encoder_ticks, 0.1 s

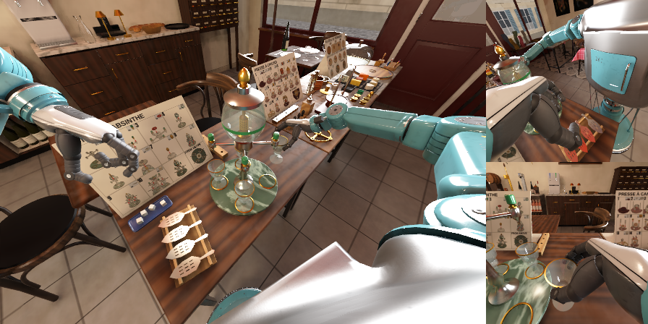R joints 65 75 -75 78 137 -38 -15, 533 -400 133, -1 65 -76, 100 0 -1, 54, tips 15 10 124, 24 79 126, 6 77 125. L joints 81 20 -44 78 113 -115 -25, 420 105 327, -46 13 -88, 26 97 1, 34, tips 15 -13 111, 16 -81 111, 6 -43 74. Torso joints 279. Base. Camera 150 -36 573, 60 -30 -74, -45 -89 0
2784,2898,1198,2940,3607,1618,1872,54,15,10,124,24,79,126,6,77,125,2975,2276,1542,2940,3339,737,1760,34,15,-13,111,16,-81,111,6,-43,74,279,0,0,2048

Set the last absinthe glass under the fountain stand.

2783,2897,1190,3003,3607,1589,1844,39,16,21,123,23,74,125,6,72,124,2975,2276,1542,2941,3339,738,1760,34,15,-13,111,16,-81,112,6,-43,74,280,0,0,2048
